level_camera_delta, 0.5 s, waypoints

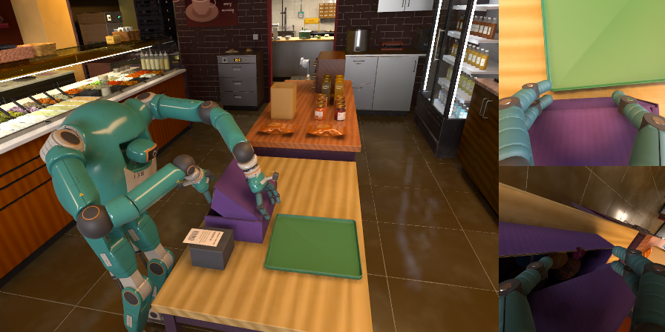R -164 622 1099, 26 75 61, -24 -56 79, 84, tips 0 -51 145, 12 50 147, -12 50 147. L 52 662 1028, 39 92 -8, -34 6 -94, 85, tips 0 52 145, 12 -50 147, -12 -50 147. Base. Camera 751, -2 43 90, 100 4 0

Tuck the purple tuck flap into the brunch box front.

R502514500496497499501t500499501i500500500m500499500 L501473502499501500502t500501501i500500500m500500500 B500500500
